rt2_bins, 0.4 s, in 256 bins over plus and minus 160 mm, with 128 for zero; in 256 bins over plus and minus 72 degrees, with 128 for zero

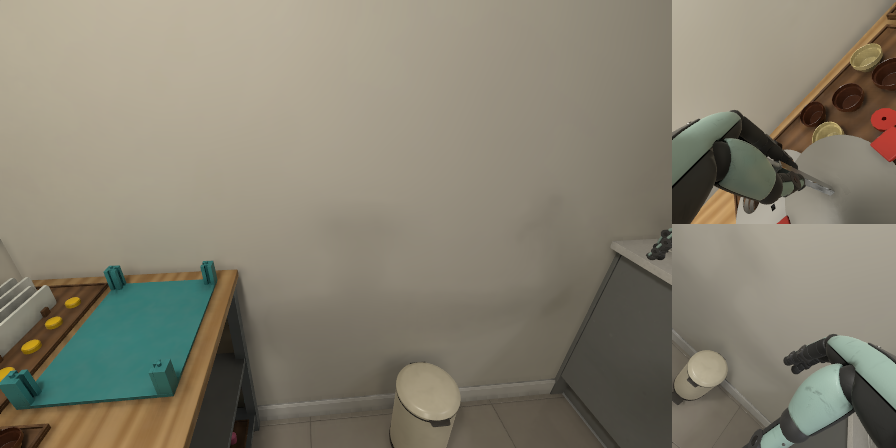R 404 -540 383, 0 0 -100, 100 0 0, 81, tips 13 -10 103, 18 89 104, 3 90 105. L 241 660 157, 0 0 -100, 0 -100 0, 0, tips 13 -31 104, 14 -46 105, 5 -37 53. Base. Head -6 26. Camera 102 -8 644, 88 -10 -46, -11 -99 0

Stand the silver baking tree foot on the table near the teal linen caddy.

0 128 128 128 128 128 128 0 128 128 128 128 128 128 128 128 128 128 128 128 128 128 128 255 128 128 128 128 128 128 128 128 128 172 128 128 128 128
